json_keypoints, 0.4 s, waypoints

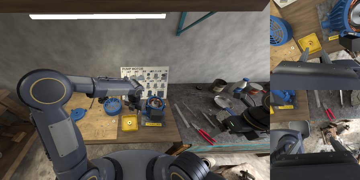R 173 -380 1172, 0 0 -100, 0 -100 0, 104. L 379 -9 1025, 0 0 -100, -43 -90 0, 42. Base. Camera 51 -4 1576, 69 -2 -73, -3 -100 0
{"right": {"points": [172.6, -380.1, 1291.7, 172.7, -318.3, 1171.6, 172.9, -442.3, 1171.8]}, "left": {"points": [378.3, -8.8, 1144.9, 365.5, -36.4, 1024.8, 391.9, 19.4, 1025.0]}, "base": [0.0, 0.0, 0.000]}

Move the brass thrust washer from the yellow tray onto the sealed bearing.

{"right": {"points": [172.3, -380.0, 1291.7, 172.5, -318.3, 1171.6, 172.7, -442.3, 1171.8]}, "left": {"points": [363.2, 29.8, 1029.8, 352.8, 1.4, 909.7, 374.1, 59.3, 910.0]}, "base": [-0.1, -0.1, 0.000]}
